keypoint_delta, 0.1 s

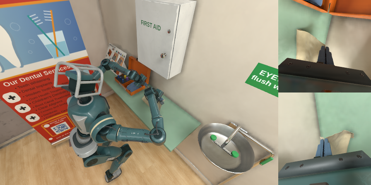R 155 766 713, 50 78 37, -54 61 -58, 2. L 33 749 892, 50 78 37, 63 -62 46, 2. Base. Camera 935, -3 69 73, 100 4 0

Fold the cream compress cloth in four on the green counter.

R487479491493509492496502497 L488479491490509493495502496 B500500500
